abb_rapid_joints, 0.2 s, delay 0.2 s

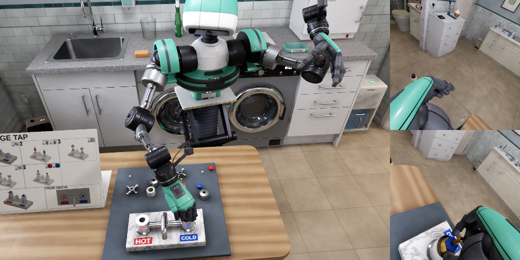R joints 57 32 -25 67 54 -74 -11, 654 -282 112, -3 7 -100, 94 34 0, 19, tips 15 23 124, 16 71 126, 6 43 74, -10 40 66, -22 40 58. L joints 84 41 -26 107 57 -107 102, 525 192 480, 43 -65 -63, -72 -67 19, 96, tips 15 12 123, 21 -106 124, 4 -106 125, -13 -107 122, -28 -104 102. Torso joints 289. Base. Camera 1210 -414 923, -75 22 -63, 28 96 -1
T_ROB_R: MoveAbsJ [57.3,32.3,-25.3,66.7,53.7,-74.2,-10.7], vmax, fine, tool0;
T_ROB_R: g_MoveTo 19.4;
T_ROB_R: Set_thumb [14.9,22.7,124.4];
T_ROB_R: Set_index [15.6,70.8,125.7];
T_ROB_R: Set_middle [6.3,43.3,74.1];
T_ROB_R: Set_ring [-9.7,40.3,65.7];
T_ROB_R: Set_little [-21.6,39.7,58.4];
T_ROB_L: MoveAbsJ [84.0,40.9,-25.7,106.7,56.6,-107.1,102.5], vmax, fine, tool0;
T_ROB_L: g_MoveTo 96.0;
T_ROB_L: Set_thumb [15.0,12.0,123.1];
T_ROB_L: Set_index [21.1,-105.6,124.2];
T_ROB_L: Set_middle [4.0,-106.2,125.3];
T_ROB_L: Set_ring [-12.6,-106.9,121.5];
T_ROB_L: Set_little [-28.1,-104.4,102.2];
Set_torso [288.9];
Set_base [0.0,0.0,0.0];

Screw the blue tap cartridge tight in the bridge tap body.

T_ROB_R: MoveAbsJ [60.1,31.0,-25.1,60.3,59.4,-76.1,-23.8], vmax, fine, tool0;
T_ROB_R: g_MoveTo 8.9;
T_ROB_R: Set_thumb [15.0,27.3,124.5];
T_ROB_R: Set_index [15.4,60.4,125.9];
T_ROB_R: Set_middle [6.3,43.5,74.3];
T_ROB_R: Set_ring [-9.8,40.3,65.4];
T_ROB_R: Set_little [-21.0,39.3,59.4];
